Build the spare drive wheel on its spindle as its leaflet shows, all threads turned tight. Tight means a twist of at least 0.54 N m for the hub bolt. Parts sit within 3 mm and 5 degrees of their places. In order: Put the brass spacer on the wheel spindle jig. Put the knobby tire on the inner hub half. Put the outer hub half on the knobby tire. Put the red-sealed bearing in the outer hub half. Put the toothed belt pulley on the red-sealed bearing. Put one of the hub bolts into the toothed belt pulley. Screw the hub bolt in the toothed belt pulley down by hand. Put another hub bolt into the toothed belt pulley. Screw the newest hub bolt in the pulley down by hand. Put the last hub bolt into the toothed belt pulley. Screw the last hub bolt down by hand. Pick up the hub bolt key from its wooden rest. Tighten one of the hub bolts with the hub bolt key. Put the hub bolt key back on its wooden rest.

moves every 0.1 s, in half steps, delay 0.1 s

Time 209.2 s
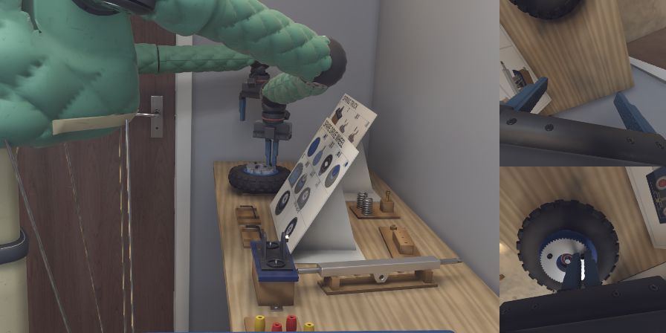C514 R517623755500600500591500458007e537533633 L507602812500600500414500552110e387545769

R500496496500600500500e478518514
R500496496500602500500
R500496496500600500500
R500496496500602500500e476520515
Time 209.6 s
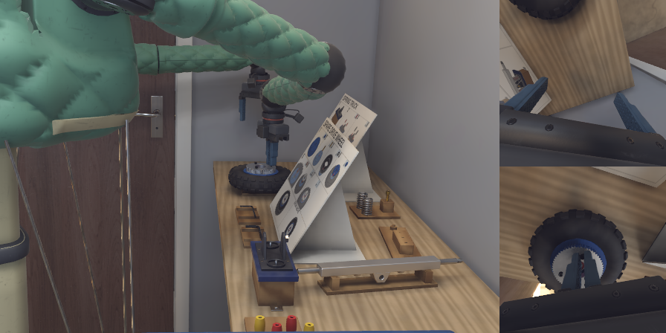C514 R517623755500600500535500406007e536536632 L507602812500600500414500552110e387545769

R500496496500600500500
R500496496500600500500
R500496496500600500500e477518516
R498496495500600500500
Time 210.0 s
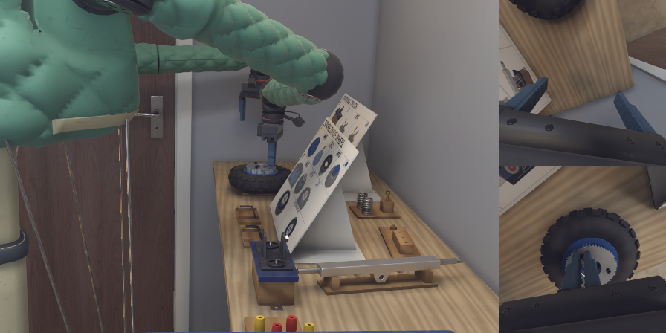C514 R517623755500600500459500409007e535539631 L507602812500600500414500552110e387545769

R498496495500600500500
R499496497500602500500
R499496497500602500500e472520518
R499496497500602500500
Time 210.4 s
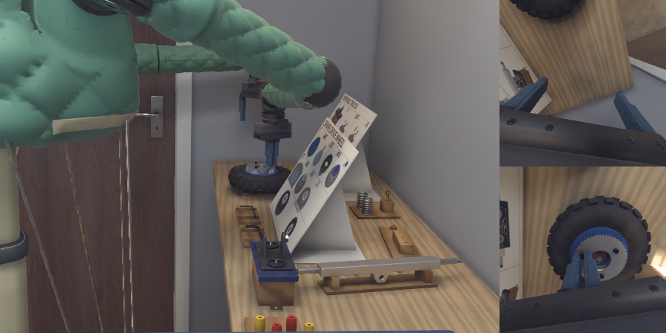C514 R518623755500600500407500463007e534543630 L508602812500600500415500552110e387545769

R499496497500600500500
R499496497500598500500e473522516
R497496497500602500500
R497496497500600500500
